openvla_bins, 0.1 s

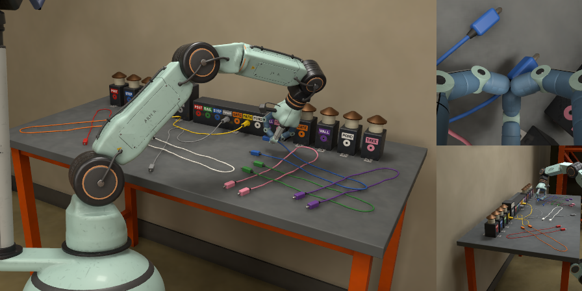R 169 -18 1501, -36 70 61, 26 -55 79, 3, tips 0 -9 132, 9 5 128, -7 7 132. Base. Camera 582, 2 -93 -37

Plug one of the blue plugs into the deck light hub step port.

128 128 128 128 128 128 0 128 128 128 128 128 128 128 128 128 128 128 128
